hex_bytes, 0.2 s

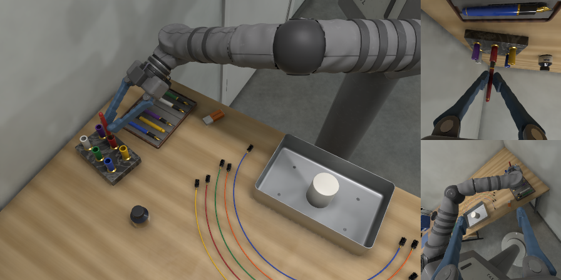R 144 398 774, -31 67 -67, -63 38 68, 124. L -245 724 515, -65 47 -60, 67 -1 -74, 10. Camera 836, 0 84 54, 100 0 0

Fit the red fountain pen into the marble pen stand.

80080080080080080000083D80081F800800800EFC
